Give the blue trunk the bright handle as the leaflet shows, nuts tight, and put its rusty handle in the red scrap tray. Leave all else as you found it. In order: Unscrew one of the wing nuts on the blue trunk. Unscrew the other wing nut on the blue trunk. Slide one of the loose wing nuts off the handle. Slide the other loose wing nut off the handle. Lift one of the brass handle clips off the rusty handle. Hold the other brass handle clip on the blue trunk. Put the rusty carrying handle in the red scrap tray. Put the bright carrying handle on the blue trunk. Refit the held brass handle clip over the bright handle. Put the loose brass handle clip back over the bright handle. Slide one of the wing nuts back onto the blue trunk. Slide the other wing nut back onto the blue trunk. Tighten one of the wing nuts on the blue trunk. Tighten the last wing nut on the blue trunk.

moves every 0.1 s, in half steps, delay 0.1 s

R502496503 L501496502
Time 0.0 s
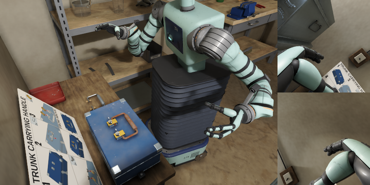C540 R463578445489491401409460514081t513490603i518589604m503590605e494646535 L549602342403489520521490597080t513510603i518411604m503411605e633627416

B500505505
B500517518
L505500497 B499531534
B498543548
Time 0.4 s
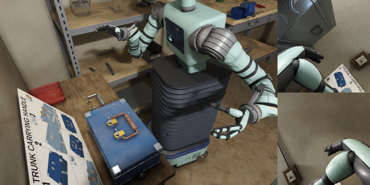C540 R464578442491490401409460512081t513490603i518589604m503590605e493646530 L553601340402490517518491598080t513510603i518411604m503411605e636627414

R510496485 B497552557
B497554559
B498551555
B498542546
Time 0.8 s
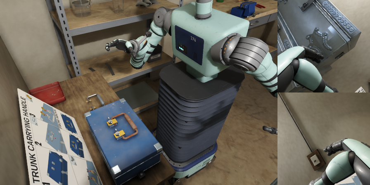C540 R484578398510491401409460494081t513490603i518589604m503590605e494646497 L590602315401489499500490599080t513510603i518411604m503411605e654627407

B499529532
B500514516
hold
hold
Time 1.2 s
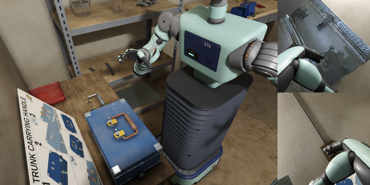C540 R495578382518491402409460487081t513490603i518589604m503590605e498646478 L607602308401489491492490599080t513510603i518411604m503411605e666626404

R499498503
hold
hold
hold
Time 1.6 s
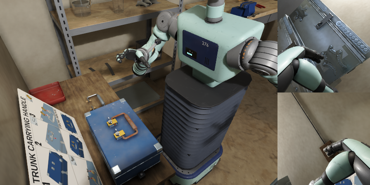C540 R494578382518491402409460487081t513490603i518589604m503590605e498646477 L607602308401489491492490599080t513510603i518411604m503411605e666627403

hold
hold
hold
hold
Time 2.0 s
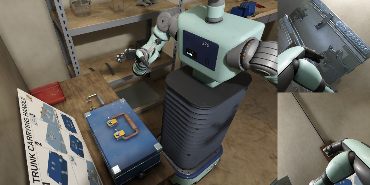C540 R494578383518491402409460487081t513490603i518589604m503590605e498646478 L606602308401489491492490599080t513510603i518411604m503411605e666627403

Le479524496
Le453554491
Le437566484
Le430566479
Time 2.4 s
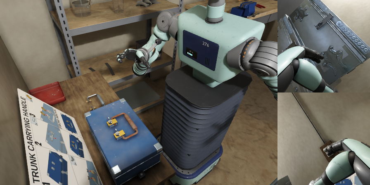C540 R494578382518491402409460487081t513490603i518589604m503590605e498646478 L607602308401489491492490599080t513510603i518411604m503411605e661632403

Le424562473
Le430550472
hold
Le487508494
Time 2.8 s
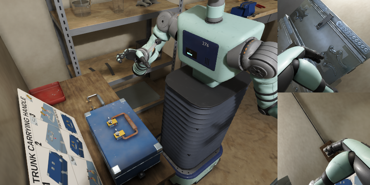C540 R494578382518491402409460487081t513490603i518589604m503590605e498646477 L607602308401489491492490599080t513510603i518411604m503411605e645646397

hold
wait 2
Lt504498501i500498499
Lt528480501i501489495m500493499
Lt548454491i502481490m500482495
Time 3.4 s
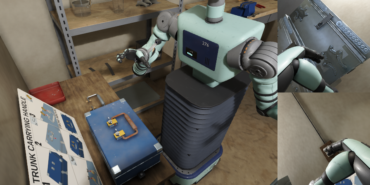C540 R494578382518491402409460487081t513490603i518589604m503590605e498646478 L606602308401489491492490599080t514510603i518411604m503411605e643647396

Lt544433474i504472480m500473490
Lt513426461i504480484m500474487
Lt490445468i503488488m500480486
Lt483470482i501495495
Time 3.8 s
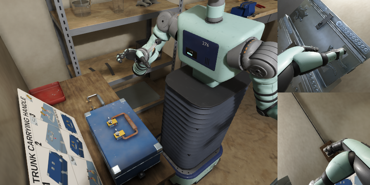C540 R494578382518491402409460487081t513490603i518589604m503590605e498646478 L606602308401489491492490599048t567445582i521386588m503383596e643647396

Lt491490495i499500500m500496496
Lt495504504i494518514m500517512
Lt492517510i491546523m500557516
Lt484528509i494566517m501582490
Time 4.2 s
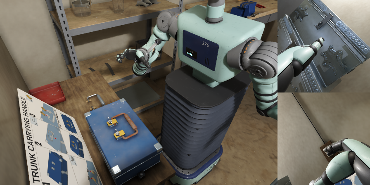C540 R494578382518491402409460487081t513490603i518589604m503590605e498646478 L606602308401489491492490599022t551417566i520387589m503377591e643647396

Lt475536500i498557505m502566465
Lt477530494m502532460
Lt483520494i501515497
Lt491510497i500505499
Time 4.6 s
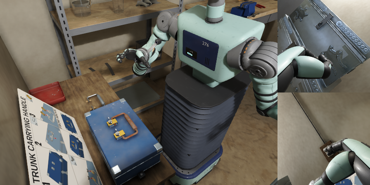C540 R494578382518491402409460487081t513490603i518589604m503590605e498646478 L606602308401489491492490599000t527452571i514455606m505461570e643647396

hold
R504496495502498508500t500505501i500495501m500494500 L489498504495504499500t499502499i500501500
R509494481506494522500t500511501i500489501m500489500 L467498510485510495500t499501499i500501500
R514492469508490530500t500511501i500488501m500488500 L448498514479516492500
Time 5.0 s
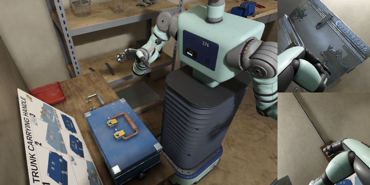C540 R494578382518491402410459487081t513490603i518589604m503589605e497645478 L606602308401490491492491599000t519462568i514459605m505463563e643647396

R515492466508490533500t500512500i500489500m500488500 L437500516475520489500
R516492468509490534500t500511500i500489500m500488500 L437498519473520490500e466518474
R516492468510490533500t500512500i500489500m500488500 L437498519473522490500e465516472
R516492468510488533500t500512500i500489500m500488500 L435500520472522488500e471512471
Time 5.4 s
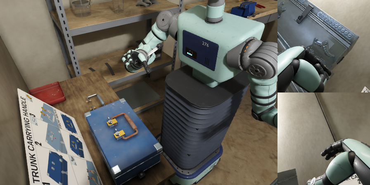C540 R498578374526504404425438477054t513506605i518572606m503572605e485637476 L592602312400497507507510599000t518463567i514460605m505463563e636651392

R516490468509488534500t500504500i500498500m500499500 L435500520472520488500e474510471
R511492471509490534500t501518497i500489498m500494499 L438500520473520490500e473510470
R503490473509492534500t500502500i500497500m500497500 L438498520473522490500e472508468
R496490477509494534500t500506499i500494499m500496499 L436498521472522488500e484502465
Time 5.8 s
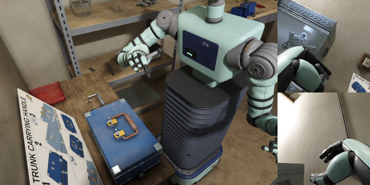C540 R501577366531518407445423467033t513518604i518562605m503564605e474624473 L577604316403508523524529593000t518463567i514460605m505463563e629653385

R492490482509498534500t500496501i500502501m500499501 L436498521472520488500e508496465
R488492484509498534500i500501500 L439500522473520490500e520492463
R485492486507498535500 L437500523473520490500e506494459
R479490487507500535500 L437500523473520490500e484498456
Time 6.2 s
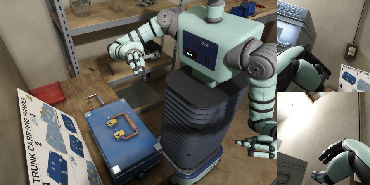C540 R499576361526532409468414461028t513520604i518559605m503560606e465609472 L563604321409522535541545579000t518463567i514460605m505463563e629653378

R469490490509502534500m500500499 L437500523473520490500e471498454
R459492497510504533500 L436500526474518487500e469498455
R449492504510506533500 L436500529475514485500e468496456
R439494515511510531500 L436498529475508482500e466496457
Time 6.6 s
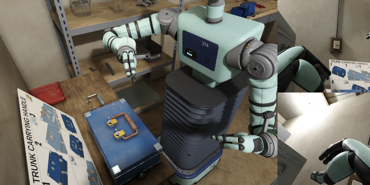C540 R491575358515543411491411455029t513519605i518560605m503560605e460594474 L548606326417537542556556561000t518463567i514460605m505463563e624652369

R433498523514514529500 L434498530477500476500e465494460
R426504532517516525500 L435500531478492474500e461492461
R421512544519520521500 L436500533476490475500e453492460
R425524553524522516500 L434500534476490475500e445490458
